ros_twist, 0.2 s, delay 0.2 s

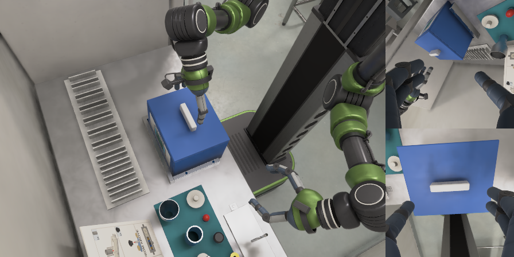R 451 27 1111, 2 -1 -100, 2 -100 1, 107, tips 0 -62 145, 12 61 146, -12 62 146. L 391 322 1123, 27 -78 -56, 77 52 -36, 74, tips 0 46 146, 12 -45 147, -12 -45 147. Base. Camera 692 403 1823, -26 -37 -89, -90 43 9

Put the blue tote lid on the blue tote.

finished: true
